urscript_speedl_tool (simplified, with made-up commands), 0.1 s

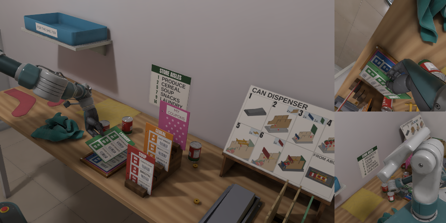R -231 760 1131, 76 31 -57, -28 95 14, 0, tips 15 40 123, 23 55 125, 5 52 125, -10 43 56, -22 42 51. Base. Camera 861, 5 47 88, 100 -10 0

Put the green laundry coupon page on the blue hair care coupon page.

speedl(in_tool([-0.001, 0.021, 0.006, -0.18, 0.02, -0.08]), a=5)
rq_move(255)
set_thumb([0.000, -0.020, 0.010])
set_index([0.002, 0.010, 0.012])
set_middle([0.007, 0.018, 0.009])
set_ring([0.000, 0.000, 0.000])
set_little([0.000, 0.000, 0.000])
set_base([0.000, 0.000, 0.00])
